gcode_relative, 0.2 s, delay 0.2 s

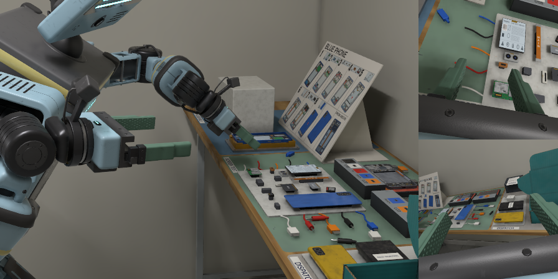R 374 -395 296, 85 52 -7, 52 -85 -8, 110. L 527 315 83, 73 17 -66, 22 -97 0, 59. Base. Camera 471 -1390 585, -3 96 -28, 100 3 1

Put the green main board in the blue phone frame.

T2 G91 G1 X0.0 Y-4.9 Z-15.4
